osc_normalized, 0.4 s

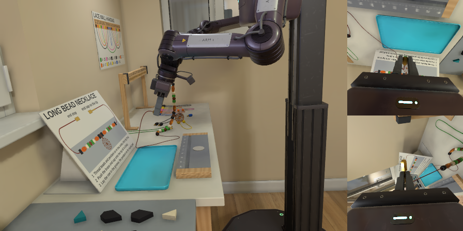R 466 -259 382, 68 61 -40, -37 -17 -91, 4. L 473 183 197, 35 -3 -94, 0 100 -4, 14. Base. Camera 305 1141 417, 11 -96 -24, -99 -9 -8

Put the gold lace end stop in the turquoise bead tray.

[-0.011, 0.000, -0.023, 0.167, 0.229, -0.110, 1.00, 0.010, 0.538, 0.269, 0.148, -0.192, -0.007, 0.85, 0.000, 0.000, 0.000]
